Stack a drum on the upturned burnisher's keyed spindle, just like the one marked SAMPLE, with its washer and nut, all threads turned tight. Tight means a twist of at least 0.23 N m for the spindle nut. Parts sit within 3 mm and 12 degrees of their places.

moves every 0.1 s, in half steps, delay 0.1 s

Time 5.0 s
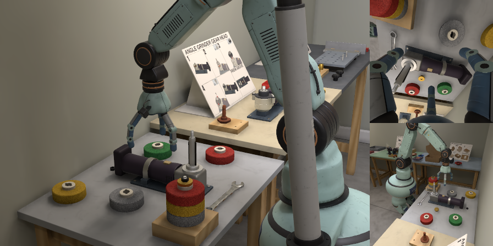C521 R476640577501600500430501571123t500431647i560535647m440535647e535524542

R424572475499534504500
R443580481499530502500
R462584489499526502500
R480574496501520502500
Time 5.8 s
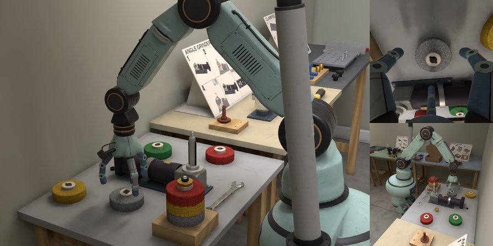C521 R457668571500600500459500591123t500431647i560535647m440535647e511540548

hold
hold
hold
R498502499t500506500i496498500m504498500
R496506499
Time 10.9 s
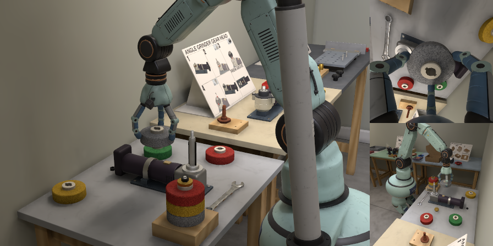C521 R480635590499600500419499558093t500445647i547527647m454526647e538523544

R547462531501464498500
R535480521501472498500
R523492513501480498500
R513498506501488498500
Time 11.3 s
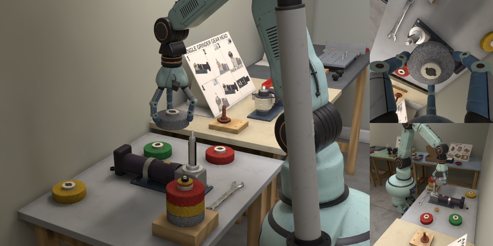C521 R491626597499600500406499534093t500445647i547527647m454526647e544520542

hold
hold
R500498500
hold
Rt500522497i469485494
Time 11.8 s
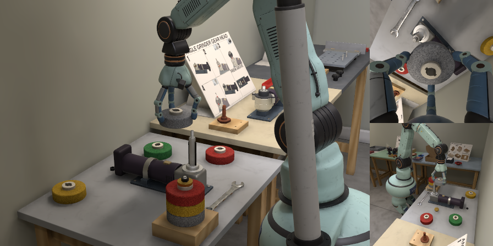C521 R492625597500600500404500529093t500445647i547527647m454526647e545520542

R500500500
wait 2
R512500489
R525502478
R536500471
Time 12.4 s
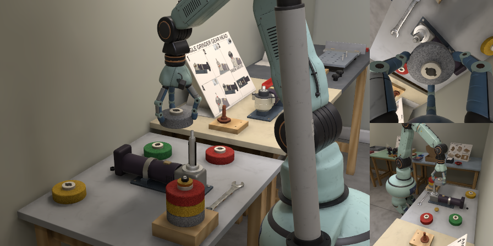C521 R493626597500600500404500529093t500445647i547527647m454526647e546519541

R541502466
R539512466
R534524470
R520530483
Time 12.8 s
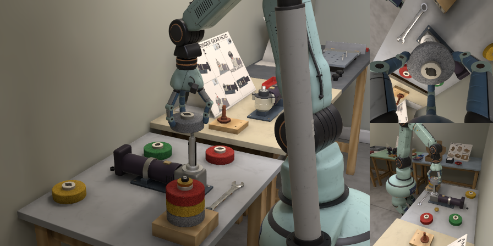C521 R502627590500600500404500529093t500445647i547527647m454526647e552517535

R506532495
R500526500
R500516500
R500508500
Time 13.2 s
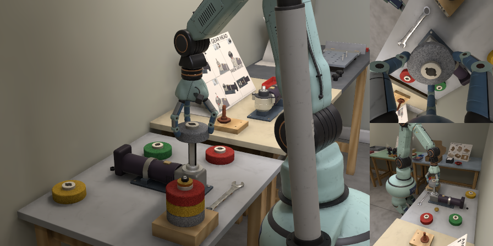C521 R504633588500600500404500529093t500445647i547527647m454526647e551517536

hold
hold
hold
R500502500
R500506500
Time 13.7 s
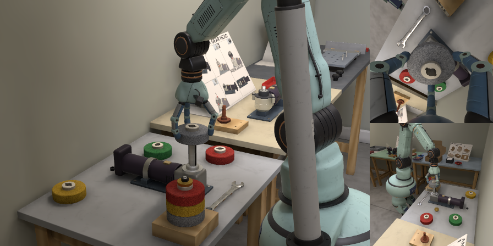C521 R504634588500600500404500529093t500445647i547527647m454526647e550517537

R500508500
R500510500
R500510500
R500510500
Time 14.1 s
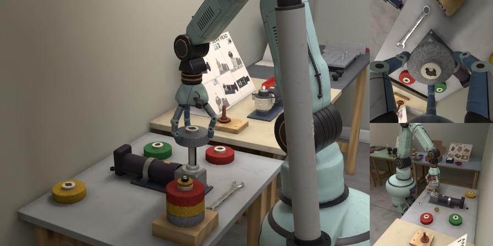C521 R504636587500600500404500529093t500445647i547527647m454526647e549518538

R500510500
R499510502
R499510502
R500510500
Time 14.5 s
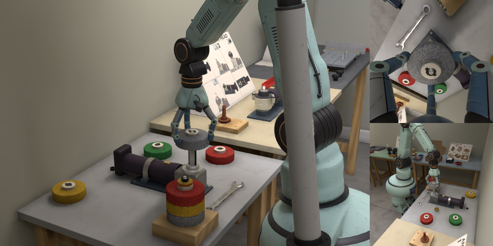C521 R504639587500600500404500529093t500445647i547527647m454526647e548518539

R500512500
R499512502
R499508502
hold
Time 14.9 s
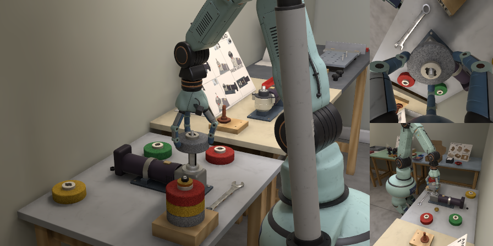C521 R504641587500600500404500529093t500445647i547527647m454526647e547519540

hold
hold
R500512500
R500524500
R499534502
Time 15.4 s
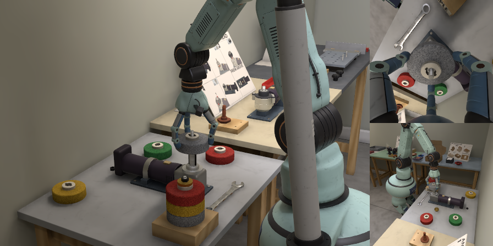C521 R504642587500600500404500529093t500445647i547527647m454526647e547519541

R499540502
R499542502502500501500
R499542502
R499536502
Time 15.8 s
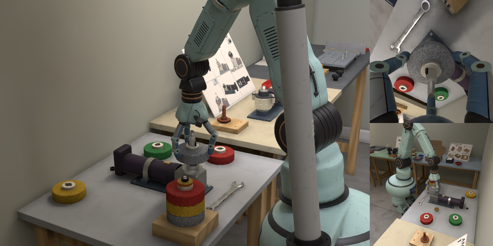C521 R504651587500600500404500529093t500445647i547527647m454526647e542522545

R499528502
R499516502
R499508502
R499504502
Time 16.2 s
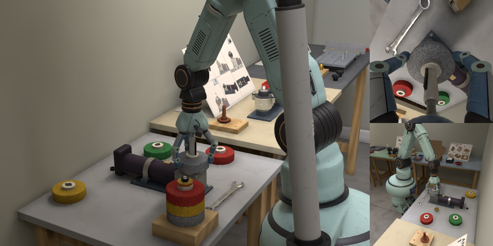C521 R504657587500600500404500529093t500445647i547527647m454526647e539524549

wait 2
Rt500517499i476488497m523488497
Rt500506500i492496500m508496500
Rt500499500i501501500m499500500
Rt500497500i502502500m497501500
Rt500495500i504503500m496502500
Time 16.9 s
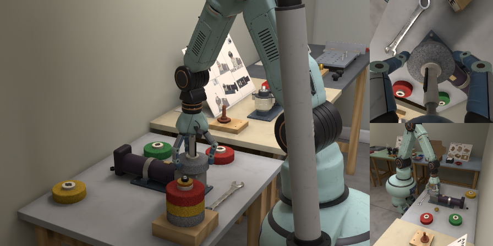C521 R504657587500600500404500529095t500443647i549527647m453527647e538524549

Rt500491500i508506500m490506500
Rt500493500i506504500m492505500
Rt500497500m496503500
hold
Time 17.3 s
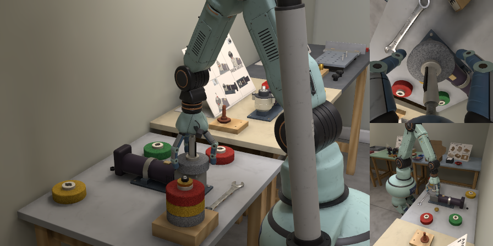C521 R504657588500600500404500529111t500436647i555531647m446531647e538524549

hold
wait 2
R500480500t500496500i504502500m496502500
R500460500500502500500
R501438498
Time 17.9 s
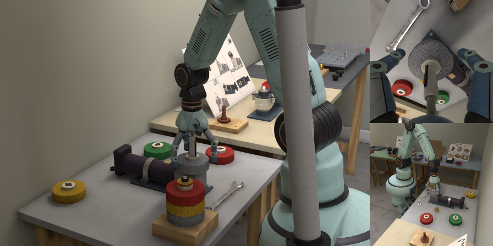C521 R504654588500600500404500529118t500433647i558533647m442533647e539523548

R499424498
R486412498498502499500t500499500
R467408498
R440424497
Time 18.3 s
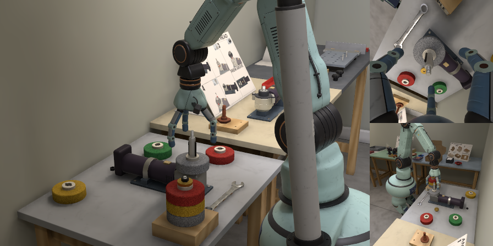C521 R503640587500600500405499531122t500431647i560534647m440534647e547518539

R416452496500502500500
R399480497500504500500
R393498495
R393512493498502499500
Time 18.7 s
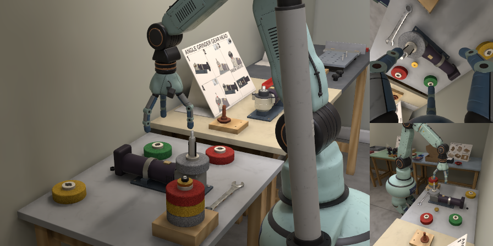C521 R483628587500600501405500533123t500430647i560534647m440534647e544519539

R397520494
R395528496499502502500
R399534495499504502500
R399540495
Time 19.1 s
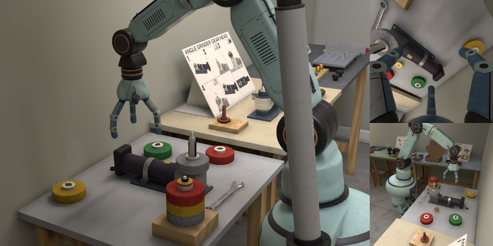C521 R461633585501600500406501534123t500430647i560534647m440534647e529527546

R399542495501502504500
R401544495501502504500
R401544495499504502500
R401544495
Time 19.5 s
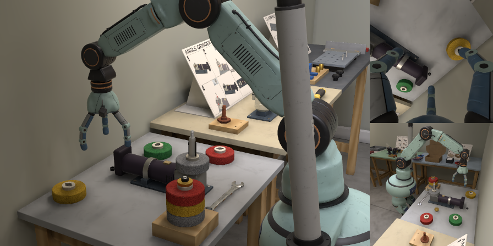C521 R439641584501600500407501536123t500430647i560534647m440534647e513540550

R401546495
R405554497501502502500
R413564497
R434574499
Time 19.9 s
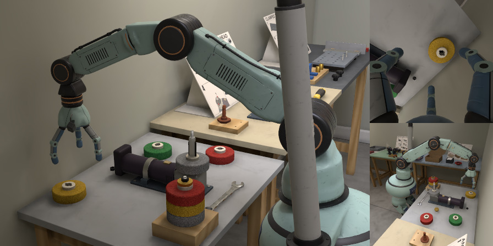C521 R418652583501600500408501538123t500430647i560534647m440534647e497559552

R454580499499502502500
R477572501
R491560502
R498536501
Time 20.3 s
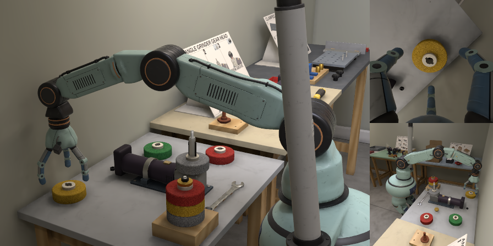C521 R410668583501600500408501539123t500430647i560534647m440534647e488579553

R500520500501500502500
hold
hold
hold
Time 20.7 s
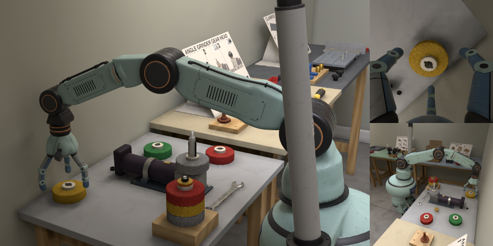C521 R410671583500600500408500539123t500430647i560534647m440534647e487580553

Rt500506500i496498500m503498500
R502504501
R506508502m503498500
R506510502t500502500i497498500m504498500
R504510501
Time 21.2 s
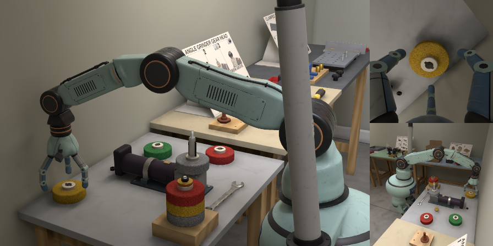C521 R410672583500600500408500539115t500435647i557533647m443533647e487580553

R504512501t500498500i499500500m501500500
R504510501t500505501i491495501m508495501
R504510501t500502500i499500500m501500500
R502510501t500508500i491495500m510495500
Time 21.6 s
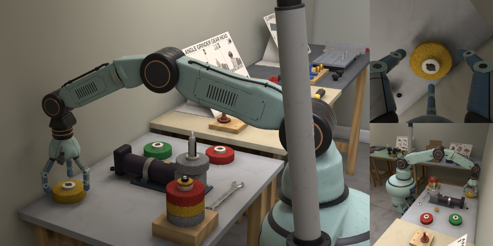C521 R411675583500600500408500539108t500437647i553531647m447531647e487580554

R500510500t500499499i503502499m497502499
R500510500
R500512500m494503500
R500512500
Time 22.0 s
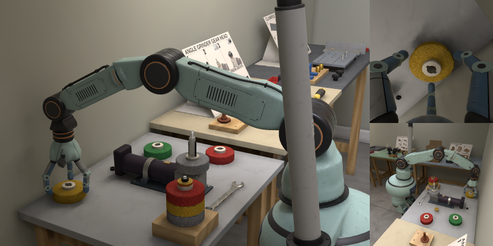C521 R412677583500600500408500539104t500439647i551530647m449530647e487581554

R500510500t500499500
R500510500
hold
hold
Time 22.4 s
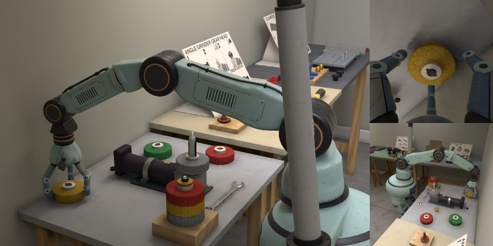C521 R412679583500600500408500539109t500438646i553531646m446531647e487582554

R500500500
hold
Rt500506500i495497500m503498499
hold
Ri495497500m504498500
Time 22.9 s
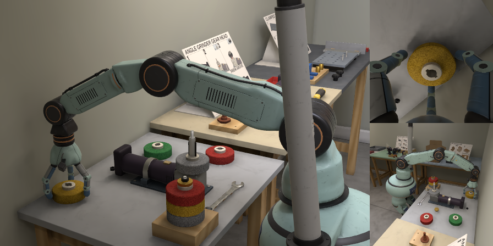C521 R412680583500600500408500539104t500441646i551530646m447530647e487583554

Ri495497500m505497500
Rt500501500i495497500m505497500
Rt500502500i499500500m501500500
Rt500499500i499500500m501500500
Rt500507500i488493499m512493500
Rt500517499i476487497m524487497
Rt500524497i469482493m532482494
R500498500i469483493
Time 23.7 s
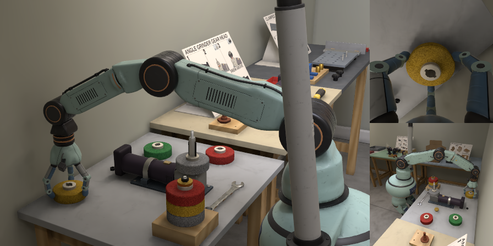C521 R412680583500600500408500539093t500445646i546526646m452527646e487583554

R500488500500498500500
R504474501i469484493m531484494
R520458502
R539446501500498500500
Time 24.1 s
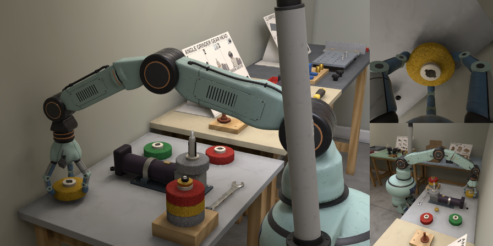C521 R412676583500600500408500538093t500445646i546526646m452527647e487581554

R564436502
R582436504500498500500
R593436503
R597440504499498498500
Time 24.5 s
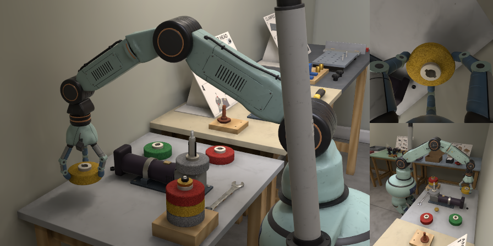C521 R427663584499600501407499537093t500445646i546526646m452527647e496561553

R599440505499498498500
R597442504501498498500
R597442504501498498500
R595442503499496498500
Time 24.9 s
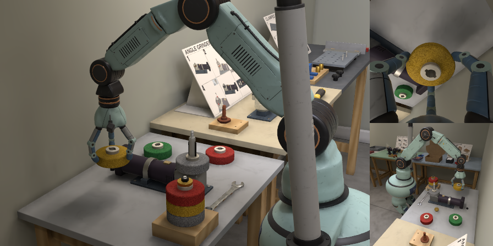C521 R448650585499600501406499535093t500445646i546526646m452527647e512541551

R593442503
R594442505499498498500
R594442505
R597442504501498498500
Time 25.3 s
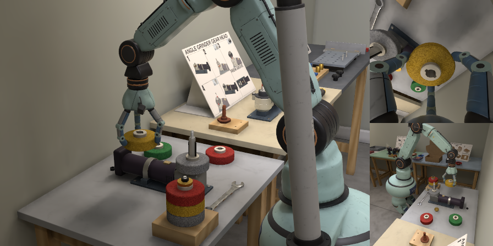C521 R469637586499600500406499533093t500445646i546526646m452527647e529528546

R597444504501496498500
R597448504
R594462505
R591478504499498498500
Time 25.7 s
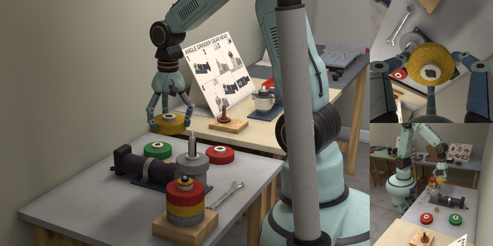C521 R490626586499600500405499531093t500445646i546526646m452527647e546519538

R570500504
R547516504
R522520502
R506514502
